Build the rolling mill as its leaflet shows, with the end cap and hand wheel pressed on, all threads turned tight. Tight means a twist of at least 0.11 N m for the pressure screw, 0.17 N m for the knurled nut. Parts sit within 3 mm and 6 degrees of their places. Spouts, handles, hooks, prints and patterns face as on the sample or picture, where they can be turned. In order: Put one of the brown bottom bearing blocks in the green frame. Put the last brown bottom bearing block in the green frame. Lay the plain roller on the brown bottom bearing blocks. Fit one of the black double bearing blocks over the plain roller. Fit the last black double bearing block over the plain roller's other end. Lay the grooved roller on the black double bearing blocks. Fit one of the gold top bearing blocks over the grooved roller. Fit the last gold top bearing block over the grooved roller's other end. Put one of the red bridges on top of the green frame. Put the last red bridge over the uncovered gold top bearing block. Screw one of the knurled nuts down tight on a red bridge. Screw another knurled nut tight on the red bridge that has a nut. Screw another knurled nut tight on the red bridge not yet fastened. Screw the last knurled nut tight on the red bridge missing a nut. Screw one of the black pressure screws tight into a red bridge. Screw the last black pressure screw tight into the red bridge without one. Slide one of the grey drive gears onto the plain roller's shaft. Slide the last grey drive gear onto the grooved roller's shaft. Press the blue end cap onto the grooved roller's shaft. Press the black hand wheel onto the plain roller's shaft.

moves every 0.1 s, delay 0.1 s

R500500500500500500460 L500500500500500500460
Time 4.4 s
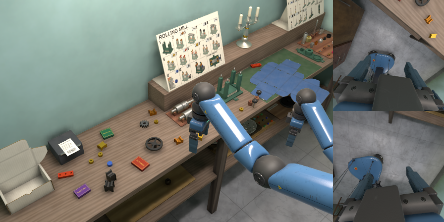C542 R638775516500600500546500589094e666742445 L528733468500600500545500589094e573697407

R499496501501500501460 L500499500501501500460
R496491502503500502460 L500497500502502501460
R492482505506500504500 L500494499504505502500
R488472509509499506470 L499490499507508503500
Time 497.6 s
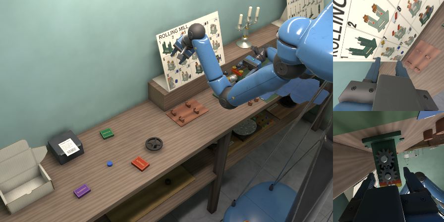C542 R600779641426530439563500423086e672744604 L510728602467585542575551457043e567736537

hold
R500500500
hold
hold
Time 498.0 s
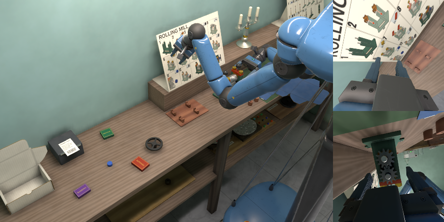C542 R600779641426530439563500423094e672744604 L510728602467585542575551457043e567736537

R502499501 L500503498500498499500
R504499503 L500508496501496497500
R508496506501500500500 L500515493502493495500
R511492508503500500500 L500520491502489494500
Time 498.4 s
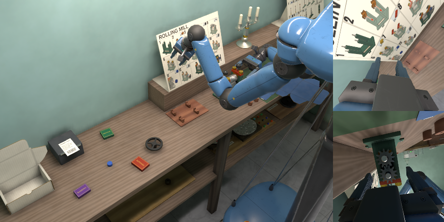C542 R601779642426530439563500423094e672743604 L510731601468585541578549461043e567736536

R508484506506500499500 L501525489502486492500
R503477502510500497500 L501528487502485491500
R497470496514499496500 L500530486502485491500
R492466492516498496500 L500530486502484491500
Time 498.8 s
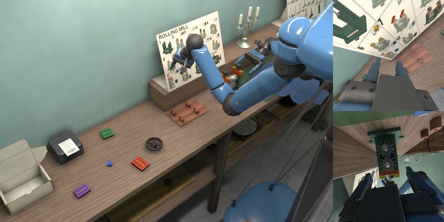C542 R604771644427539444564507423094e673745603 L510742596470588538590539480043e571740531

R488468489517498496500 L500529487503484492500
R485472486517498496500 L500529487502484492500
R481480483517497495500 L501529487502484491500
R477488480517496494500 L501529487502484492500
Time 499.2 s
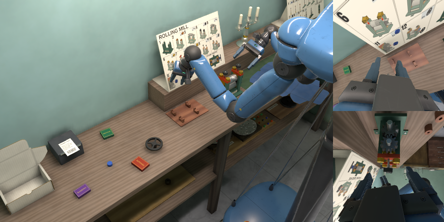C542 R598758639432558455567523429094e672747597 L510756590473590533596527505043e575744525

R474496476516496494500 L500530487501484492500
R472501474516495494500 L500530487501484492500
R471502473516495494500 L500529487502483493500
R472501474516495494500 L501529486501483493500
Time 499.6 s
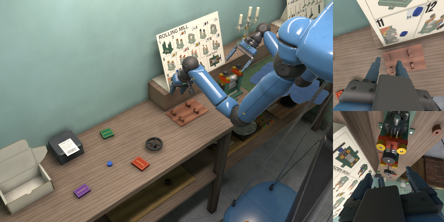C542 R586757628442575467574532441094e667747592 L510769585476593529594515530043e578747520

R472502474516495493500 L501529487501483493500
R471501474516494492500 L500529487501484493500
R472501473515494492500 L500526488501485494500
R472502474514494492500 L500522490500487495500
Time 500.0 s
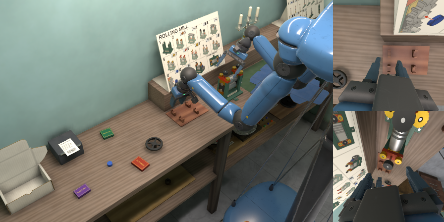C542 R573757616453587483583536457094e658746587 L510782579480595525585504553043e581749516

R473503475514493491500 L501516493500491496500
R475504476514493490500 L500509496500494498500
R481511481513493490500 L500504498
R487519487513493490500
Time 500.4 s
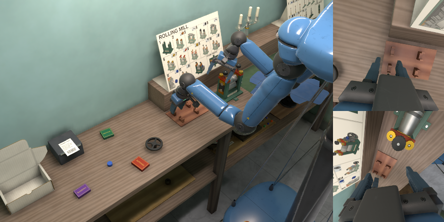C542 R561759605468595499591531473094e647743582 L510789576481596523577500564043e582749514

R494529494513493490500
R499537499512493489500
R502540502511493488500
R502540502511492488500
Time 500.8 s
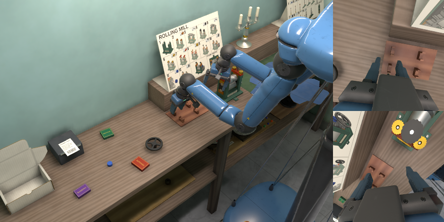C542 R559774603484598515598518489094e643741577 L510789576481596523577500564043e582749514

R502537502510493489500
R503531502508494491500
R502522501506496493500
R502513500504498496500
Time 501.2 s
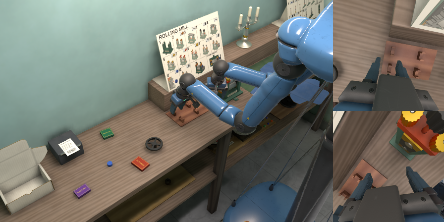C542 R560789604497596527600503500094e640740574 L510789576481596523577500564043e582749514

R501506500
hold
R500499500500500500500
hold
hold
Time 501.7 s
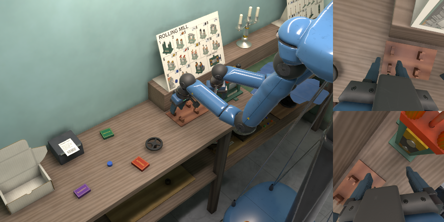C542 R560791604499595530600500501094e640740573 L510789576481596523577500564043e582749514

hold
B500501500
B500505500
R500500500 B499511500
B498518500
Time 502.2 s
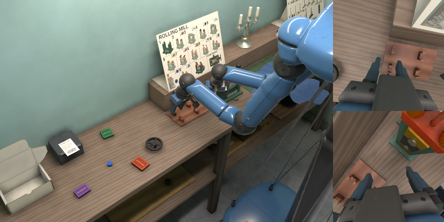C542 R560791603499596530600501501094e639740573 L510789576481596523577501564043e582749513

B498524500
B497529499
B497533499
B496537500
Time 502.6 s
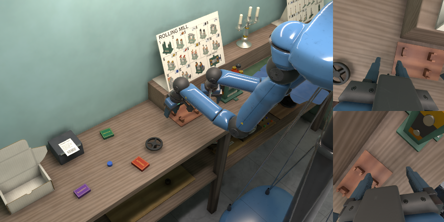C542 R551792595499596530600500501094e632740566 L501789567481596523577500564043e575749506

B496542500
B496545500
B496548499
B496550500
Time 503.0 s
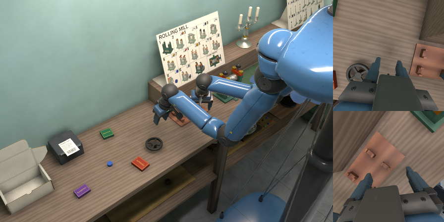C542 R538791582499596530600500501094e619740553 L488789554481596523577500564043e562749493

B495552500
B495553500
B495554499
B495554499
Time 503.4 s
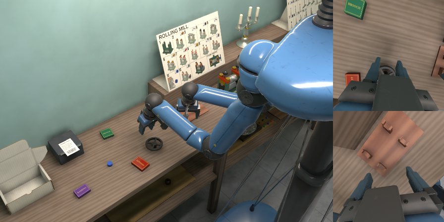C542 R521791565499596530600500501094e602740537 L471789538481596523577500563043e545749477

B495553499
B496551500
B496549500
B496546500
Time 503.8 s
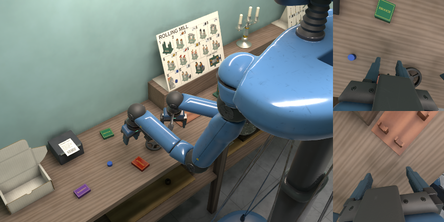C542 R504791549499595530600500501094e585740520 L454789521481595523577500563043e528749461

B496543499
B496539500
B496535500
B497530500
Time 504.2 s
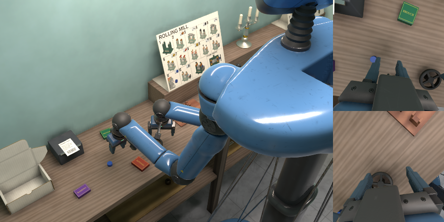C542 R491792536500595530600500501094e571740506 L441789508481596523577500563043e514749447

B498525500
B499519500
B499514500
B499508500
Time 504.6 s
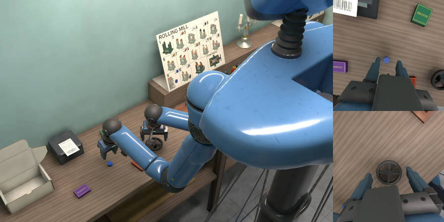C542 R483791528500595530600500501094e563740498 L433789501481595523578500563043e506749439

hold
hold
hold
hold
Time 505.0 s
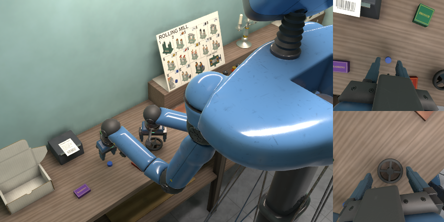C542 R483791528499595530600500501094e562740497 L433789500481595523577500563043e504749437

hold
hold
hold
hold
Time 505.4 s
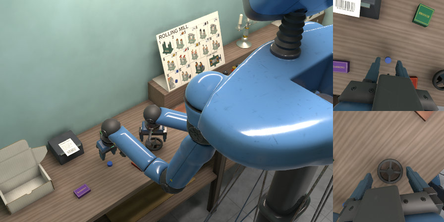C542 R483792528500595530600500501094e562740497 L432789500481596523577500563043e504749437

hold
L501502500
L502505500
L502506499
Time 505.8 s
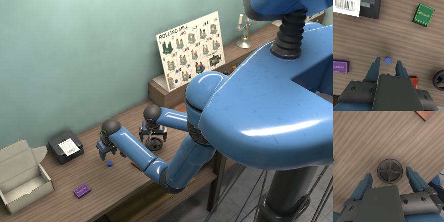C542 R483791528499596530600500501094e562740497 L433789500481595523577500563043e504749437

L502506499
L502506499500499500500
L503506499
hold
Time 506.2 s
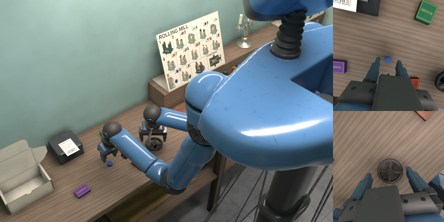C542 R483791528499595530600500501094e562740497 L434792500481596523577500564043e505750437

hold
hold
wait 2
L499499500
hold
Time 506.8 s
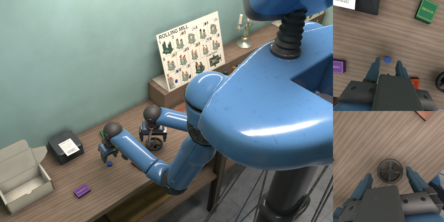C542 R483791528499595530600500501094e562740497 L434793500481595523577500564043e506750436

hold
hold
R501504500 L501504499
R502508500 L501508499
R502515500500499500500 L500514500
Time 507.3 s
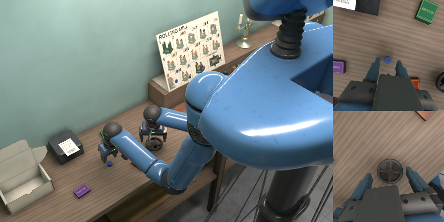C542 R483792528499595530600500501094e562740497 L434793500481595523577500564043e506750436

R502520500 L500518500
R502520500 L500518500
R501517500 L500516500
R500511500 L501511499
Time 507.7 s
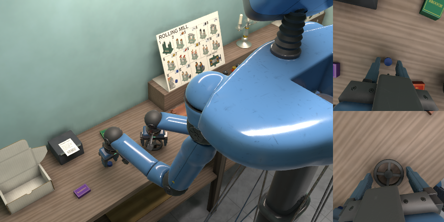C542 R484800528499595530600500502094e563740497 L434801500481596523577500564043e507750436

R500506500 L501505499
L500502500
hold
hold
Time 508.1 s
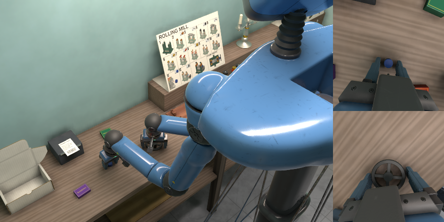C542 R484803528499595530600500502094e563740497 L434804499481596523577500564043e507750436

R500500500500500500460 L500499500500500500460
R500500500500500500460 L500500500500500499460
R500499499500500500460 L500500500500500500460
R500499499500500500460 L501499500500500500460
R500500500500500500490 L501499500500500500472
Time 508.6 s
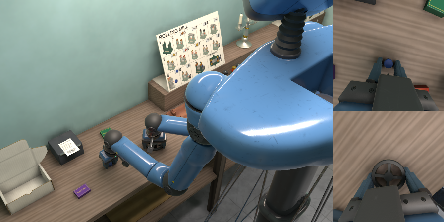C542 R484803528499596530600500502080e563740497 L434804500481596523577500564028e507750436

R500500500500500500490
R500499500500500500490
R500496500 L500496499
R501491501 L500491499
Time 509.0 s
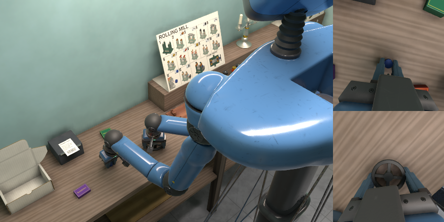C542 R484803528499596530600500502080e562740497 L434804500481596523577500564022e507750436

R505484503500499500500 L503486499499501501500
R510478507500497500500 L506481499498503503500
R517474513501495500500 L511481498496505506500
R524473519501493500500 L515484498494508508500
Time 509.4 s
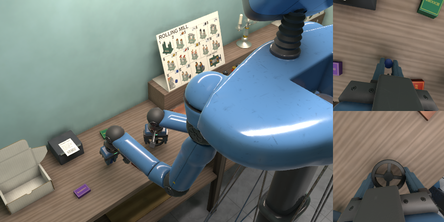C542 R486795530498595530600501505080e565742497 L435797499479595521579504561022e508751435

R531474524501491500500 L518487497493510510500
R534477527502490500500 L520491496492510511500
R536478528502489501500 L520492496490510512500
R536478528502489501500 L520492497490510511500
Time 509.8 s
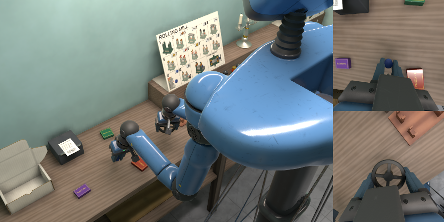C542 R500784541493595531598501520080e577747498 L444792498466593514585524548022e515752431

R535478528502490500500 L520493497490510510500
R535477528502490500500 L520493496489510510500
R535477528503489500500 L521492496488510510500
R535478528503489500500 L521492496488510510500
